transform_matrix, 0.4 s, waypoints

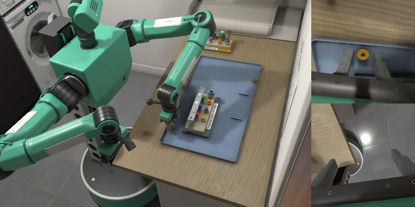R 440 -373 245, 0 0 -100, 0 -100 0, 110. L 442 -13 30, -1 0 -100, -5 100 0, 40. Base. Camera 956 -796 1161, -42 56 -72, 86 49 -12
right matrix: 1.000 0.001 -0.002 0.440 0.001 -1.000 0.002 -0.373 -0.002 -0.002 -1.000 0.245; gripper: 0.110
left matrix: -0.999 -0.046 -0.008 0.442 -0.046 0.999 0.004 -0.013 0.007 0.004 -1.000 0.030; gripper: 0.040
base: 0.000 0.000 0.000

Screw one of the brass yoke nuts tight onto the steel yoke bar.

right matrix: 1.000 0.001 -0.001 0.440 0.001 -1.000 0.001 -0.373 -0.001 -0.001 -1.000 0.246
left matrix: -0.999 -0.046 -0.007 0.442 -0.046 0.999 0.004 -0.014 0.006 0.004 -1.000 0.021
